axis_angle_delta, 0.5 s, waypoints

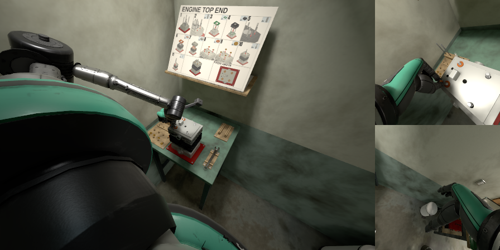R 378 -440 493, 0 0 -100, 100 0 0, 96, tips 15 -12 123, 21 106 124, 4 106 125, -13 107 122, -28 104 102. L 327 415 202, 1 7 -100, -31 -95 -7, 0, tips 15 -39 125, 17 -50 125, 6 -43 73, -10 -41 64, -21 -39 58. Base. Head 43 45. Camera 64 55 641, 51 48 -71, 68 -73 -1

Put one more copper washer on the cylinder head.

right position: 0.0 0.0 0.0
left position: 0.0 0.0 0.9; thumb: 0.2 -1.1 -0.3; index: 0.1 0.4 -0.2; middle: 0.0 0.0 -0.4; ring: 0.0 0.0 -0.4; little: 0.0 0.0 -0.3
base: 0.0 0.0 0.0
